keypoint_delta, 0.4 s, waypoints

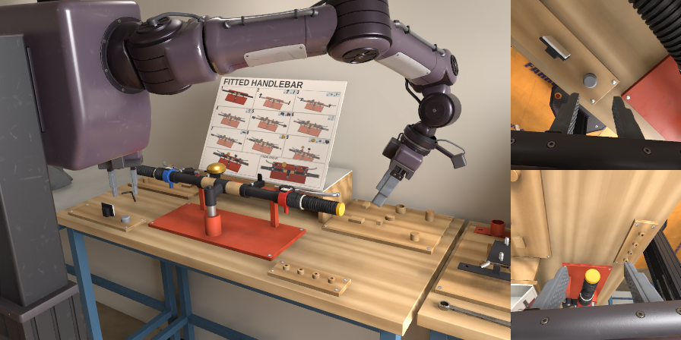R 245 385 947, -47 86 17, -33 0 -94, 70. L -380 455 1225, 0 100 -1, 99 0 10, 42. Base. Camera 545, -2 32 95, 100 5 0

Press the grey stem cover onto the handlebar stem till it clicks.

R500500500499499499499499499 L489522498501500503501501502
